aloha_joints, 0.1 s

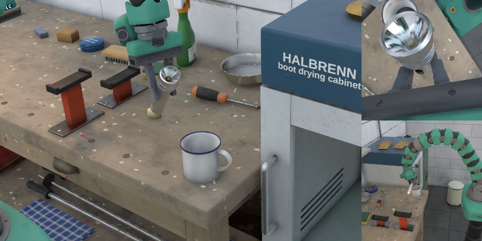R joints 0 11 -6 22 -3 22 -58, 551 -10 170, -10 -21 -97, -91 42 0, 29. Torso joints 417. Camera -278 -814 769, 64 58 -50, 64 -76 -8
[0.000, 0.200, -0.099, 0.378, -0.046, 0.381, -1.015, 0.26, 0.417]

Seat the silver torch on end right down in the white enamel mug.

[0.039, 0.212, -0.158, 0.353, -0.095, 0.428, -0.995, 0.00, 0.417]
